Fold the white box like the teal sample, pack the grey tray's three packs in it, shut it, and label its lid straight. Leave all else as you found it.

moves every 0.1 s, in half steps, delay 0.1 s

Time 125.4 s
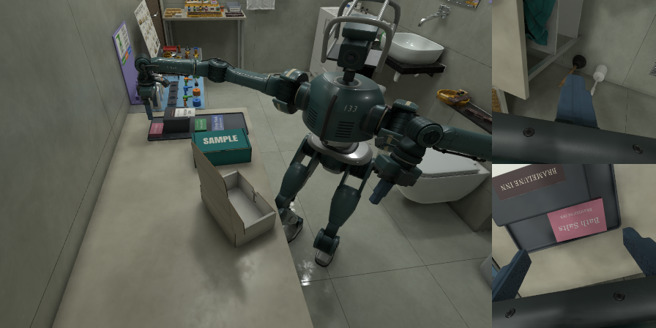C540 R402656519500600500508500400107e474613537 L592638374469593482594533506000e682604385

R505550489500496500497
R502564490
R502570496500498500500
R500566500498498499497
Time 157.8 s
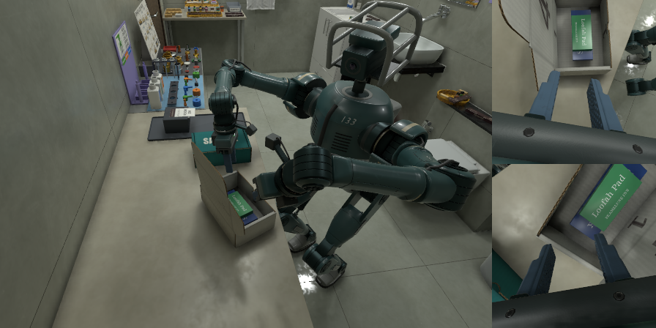C540 R491645420513598488472492404039e489599503 L510615360470578555592509538034e593594348

R470472544497558488500 L425462498536476492500
R464470539497558488500 L440468498529482493500
R455468537495562487500 L455478498521488496500
R452468536495564487500 L475486498513492499500
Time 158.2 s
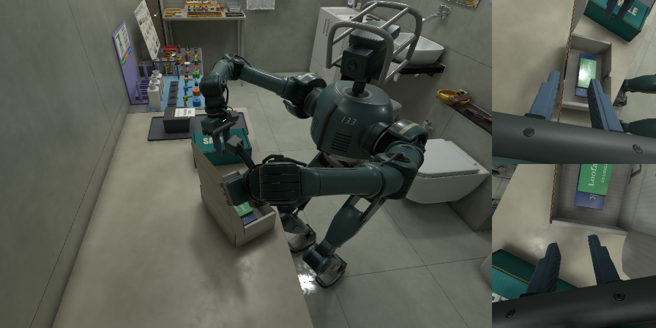C540 R482637430514596477428494431034e490599515 L494607360465563569585491552034e574597360

R450468530495564487500e509488539
R452466516497564486500
R456466501497564486500
R463470480497562488500
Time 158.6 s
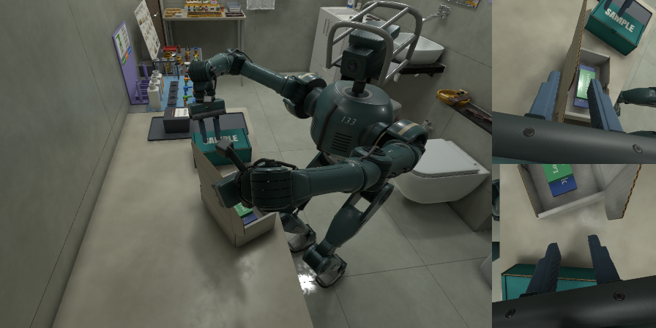C540 R472630434510594468404501472034e491596520 L493607360464561570584489553034e571598362

R471474461496558489500
R481480459496548489500
R488486468497534492500
R493492482499518497500
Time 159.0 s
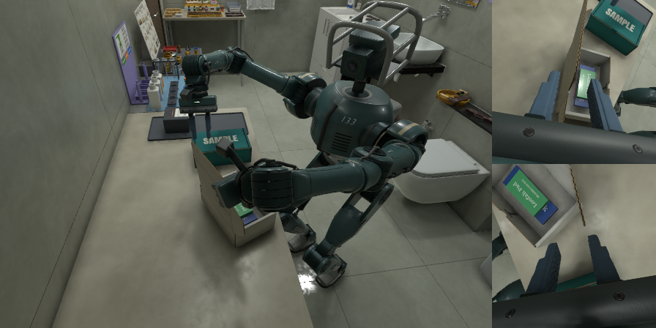C540 R467626427505593463401508507034e492593515 L493607360464562570584490553034e571598362

hold
hold
hold
hold
R493508495498492499500 L494510508500498500500
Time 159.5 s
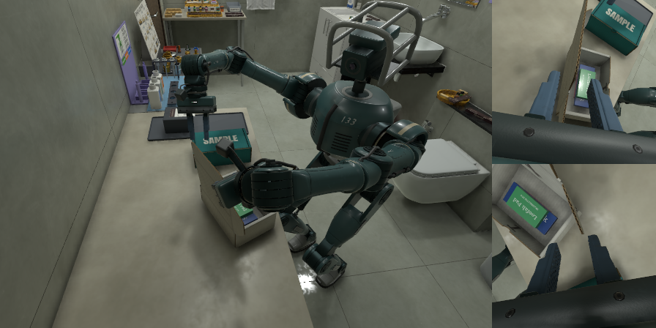C540 R467625426504593463401508510034e492593514 L493606360464562570584490553034e571598362

R490520489499484497500 L489522519
R489538480499482497500 L484532532501498498500
R493552475499484497500 L479540543501498498500
R499562473500490500500 L475542548
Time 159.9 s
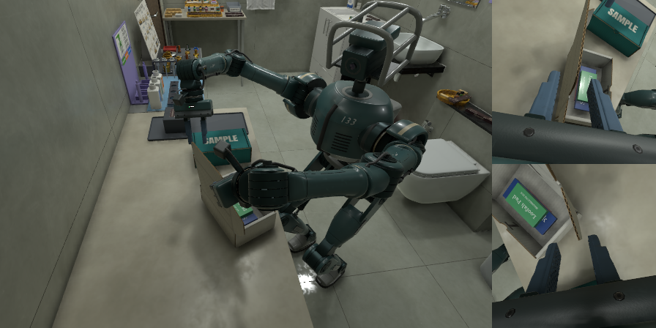C540 R465631423509592463400510499034e490597510 L490612365463562569583489554034e577599356

R505564474e493518486 L476542546
R507556479 L479534539
R505542485 L486524527
R502524490 L494512515
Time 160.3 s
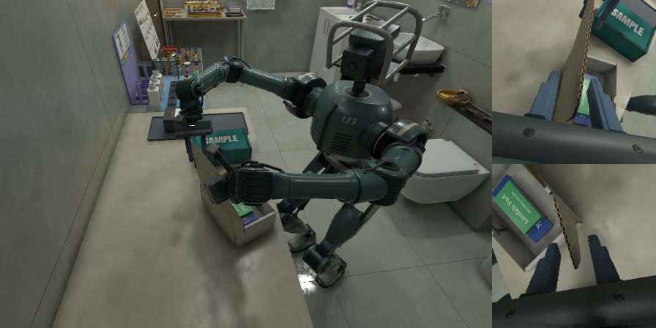C540 R466644418510592463401509496034e489601507 L485620375463562569583489555034e577602355

hold
hold
R499498502500500500466 L500500500500500500466
hold
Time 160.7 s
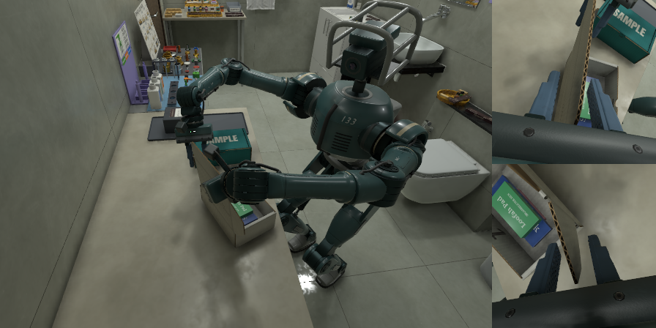C540 R466645417510592463401509496034e488602507 L485621376463562569583489555034e577602355

R500500500
hold
hold
hold
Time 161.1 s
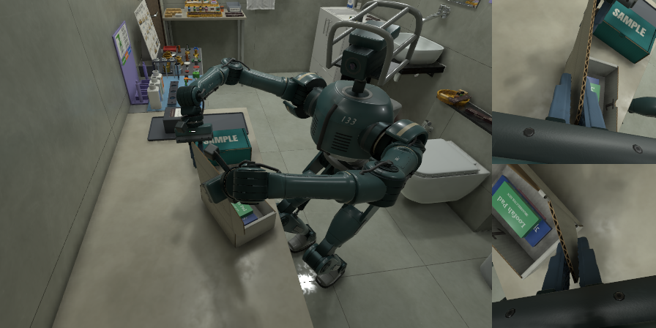C540 R466645417510592463400509496003e488602507 L485621376463562569583489554003e577602355

hold
hold
L500500500494498508500e517490490
L504500502488498519500
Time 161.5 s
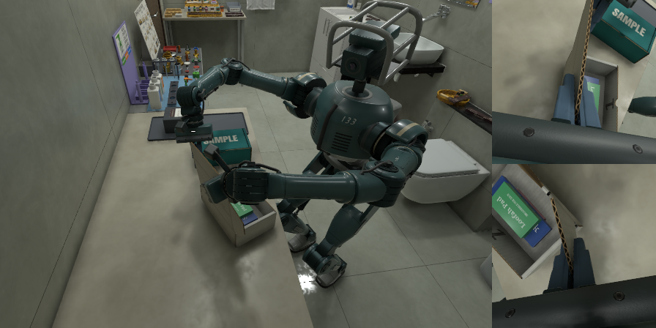C540 R466645417510592463400509497002e488602507 L485621376462562569583491555002e578601354

L506500502479500532500
L507500503473500543500
L509502504468500549500
L508504506464500552500
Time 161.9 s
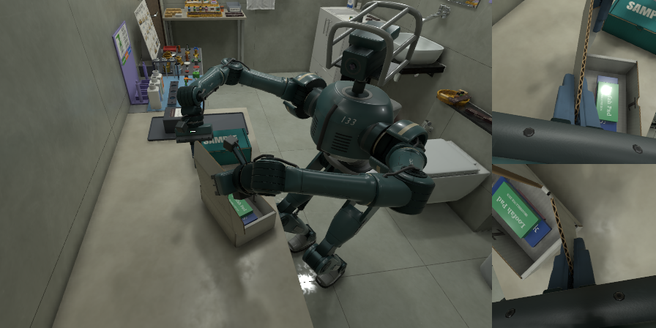C540 R466645417509592463400508496002e488602507 L487621377441559555580531552002e592600346

L509506504463500554500
L509506504463500554500e563506475
L507508503463500554500e554506480
L507510503464500552500e547512483
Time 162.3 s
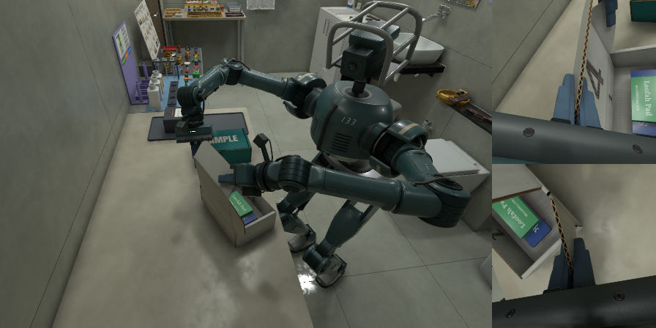C540 R466645417509592463400508496002e488602507 L489623378420544541559571539002e605602340

L506512502464500552500e538510488
L506512502464500552500e528498495
L503512503465502550500
L503514503469502547500e499450517
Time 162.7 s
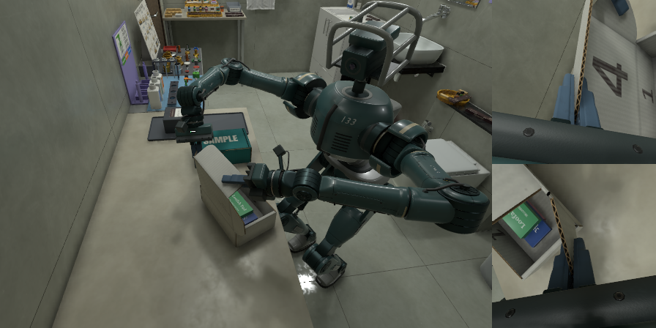C540 R466645417510592463400509496002e488602507 L490625379408519534525595517002e611601339

L504514502466500548500e491472511
L501516503465500550500e489534491
L500516500466502548500e490576478
L500516500469502546500e488574482
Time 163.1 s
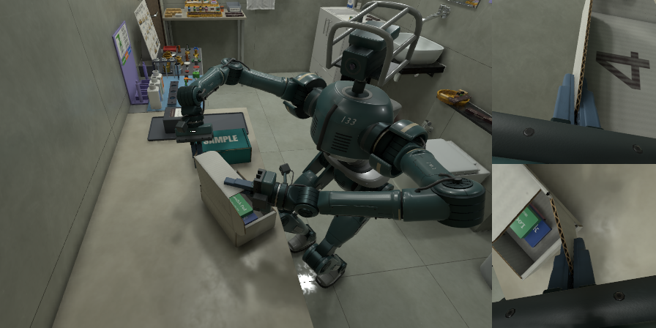C540 R466645417510592463400509496002e488602507 L491627379406492532489599492002e609604339

L500510500488500519500
L500502500508500486532
L500496500523502462500
L500490500532502451500
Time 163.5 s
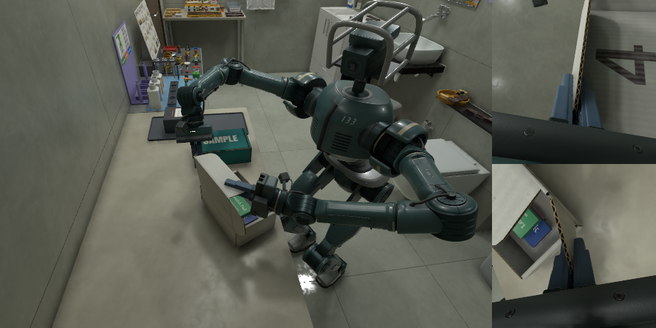C540 R466645417509592463400509496002e488602507 L491627379405497532495600496014e610606338

L498486499535500445500
L496486498535498445500
L499488497532500451500
L505486493529500458500
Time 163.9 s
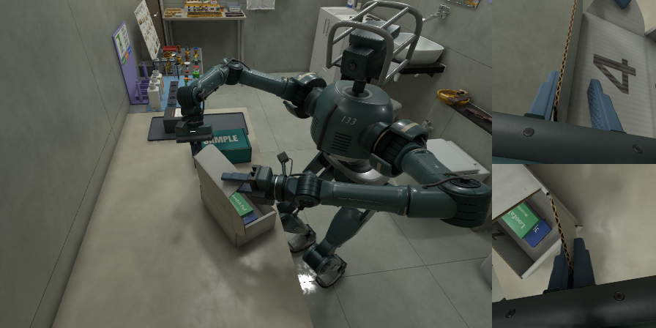C540 R466645417510592463400509496002e488601507 L490624379409525535533592521034e611599340

L528478480524500465500
L555462469521500468500
L569456456518498469500
L567458451515498470500
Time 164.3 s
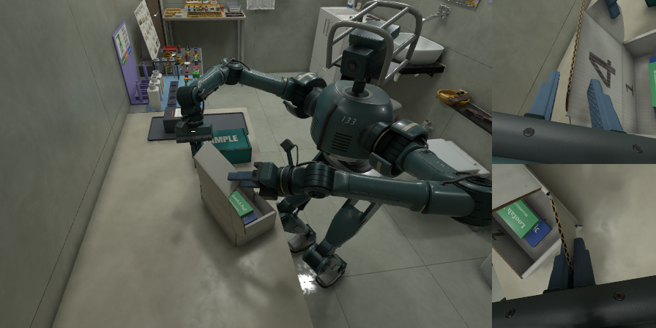C540 R466645417510592463400509496002e488601507 L502616371418542540556574537034e620598339

L545480446512494462500
L518504443509492449500
L502520440507490440500
L499526436506488437500e426458529
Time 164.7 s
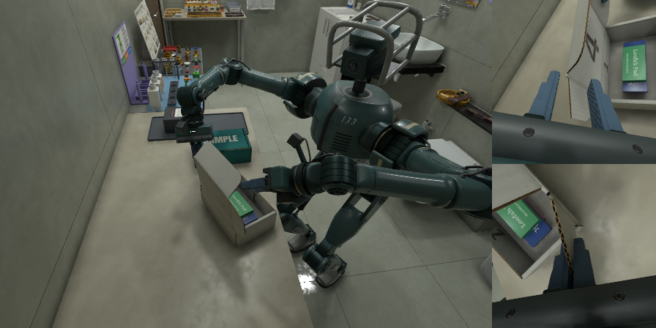C540 R466645417510592463400509496002e488601507 L506617359437567539577545546034e617592342

L501524437506488437500e413468534
L502522440507488438500e400480539
L497530457507488440500e389494545
L492534479505490443500e381510553
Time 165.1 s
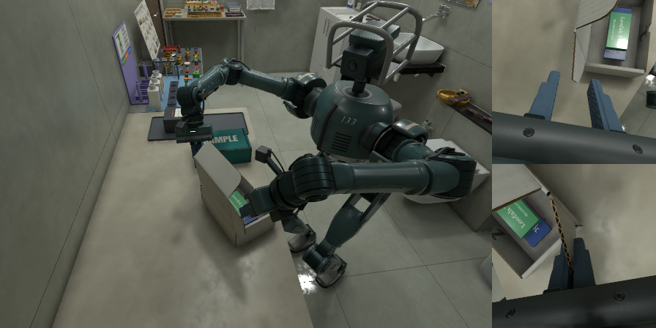C540 R466645417510593463400509496002e488602507 L506622348469586539584506554034e596588350

L488532497504492456500
L489524504502494470500
L494514504501496483500
hold
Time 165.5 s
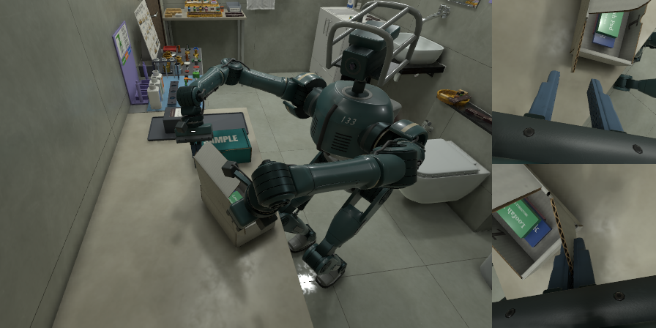C540 R466645417510593463400509496002e488602507 L504626349484590540582489557034e579592358

hold
hold
hold
L496514505499502502500
L493528510499506502500
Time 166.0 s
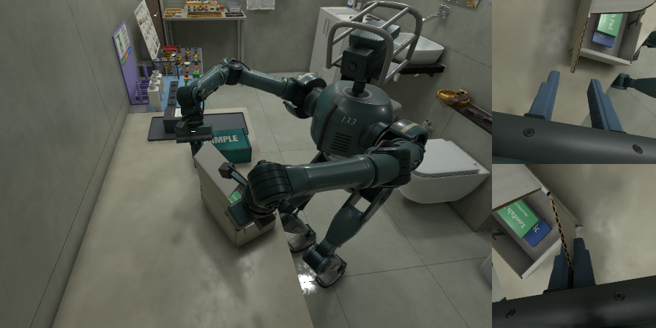C540 R466645417510593463400509496002e488602507 L504627349485590540582489557034e579592358

L490544518
L490554524
L491560526
L491556526
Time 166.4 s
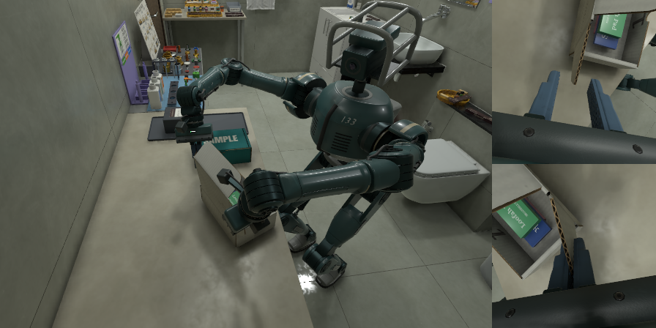C540 R466645417510593463400509496002e488602507 L502636353485590540583489555034e581594355

L491548520
L494534515500502500466
L499518508
hold
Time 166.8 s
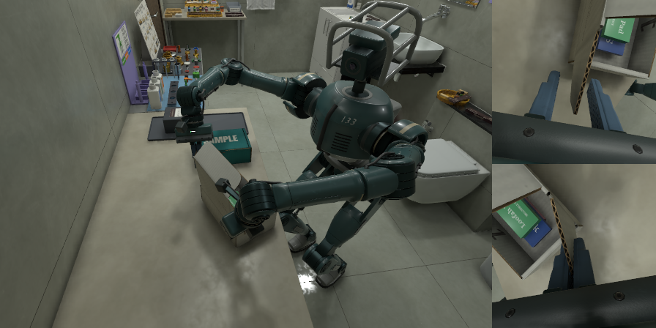C540 R466645417510593463400509496002e488602507 L501645357486590540583489554026e581597354

L500500500
hold
hold
L500500500500498500500
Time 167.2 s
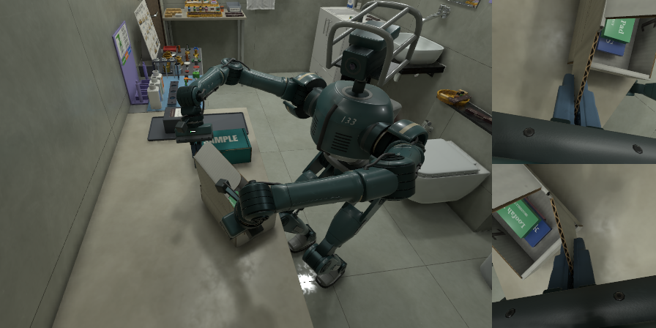C540 R466645417510592463400509496002e488602507 L501646357486590540583489554003e581597354

R502500501501504498500 L501500503500492500500
R504500500500512500500 L503500503498482499500
R507500499502522501500 L508498508498468499500
R509500500502528501500 L510498511496458498500
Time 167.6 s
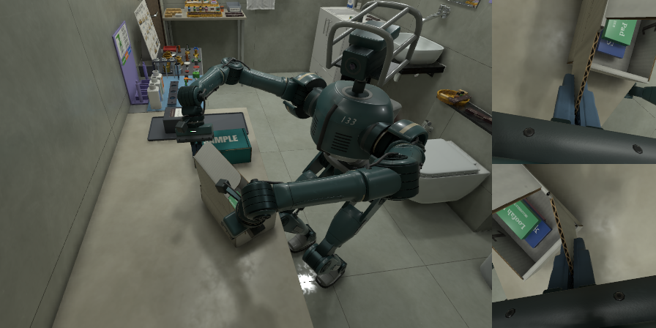C540 R467645417507593463400508503002e489600508 L501646357482591538578489562002e585594352

R510500498504534502500 L510498513496452498500e548474486
R512500498504540502500 L509498515496448498500e542480488
R512500497504542500500 L509496515494446498500e535480494
R515500496504542500500 L508496517494446498500e529480498
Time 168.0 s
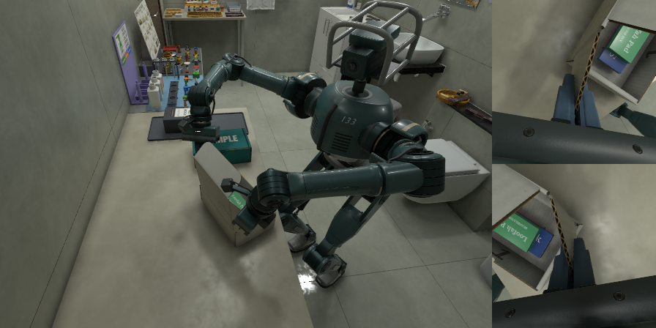C540 R469645417494593465406506533002e490596509 L504645361471593525546491588002e594589350

R516500494504542500500 L505498518494446498500e520476504
R514502493504542502500 L504498517494446498500e511476509
R514502493504542502500 L501498518494446498500e505476513
R514502493504542502500 L500498520496446500500e497476516
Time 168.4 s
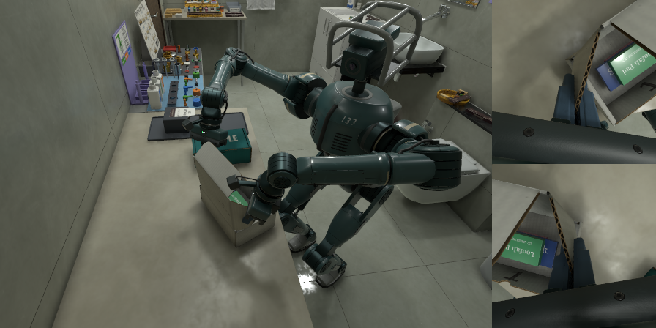C540 R472645415481594470421503561002e493590506 L505645364466594508508494600002e597584351

R514504493501542503500 L499500522496446500500e493476521
R516504494500542504500 L499498522494446499500e486480522
R516506494497542507500 L498500521495448502500e481482524
R516510494493538512500 L496502520495448502500e475484526
